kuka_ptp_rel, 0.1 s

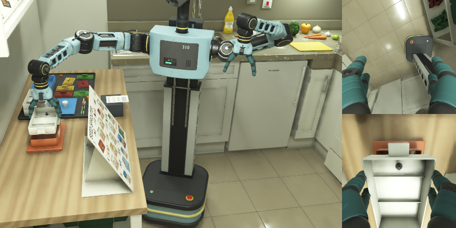R joints 105 57 -120 51 -73 82 58, 533 -534 117, 1 0 -100, -36 93 0, 109, tips 19 -62 132, 19 62 131, -19 62 131, -19 -62 131. L joints 34 111 7 132 -47 107 -51, 261 309 325, 0 0 -100, -8 -100 0, 112, tips 19 66 131, 19 -66 131, -19 -66 131, -19 66 131. Torso joints 704. Base. Camera 1809 265 927, -86 -15 -49, -19 98 4

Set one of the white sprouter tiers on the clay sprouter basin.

R: PTP_REL {A1 -0.39, A2 0.07, A3 -0.38, A4 0.09, A5 0.28, A6 -0.69, A7 -0.09}
R: GRIP(93.9)
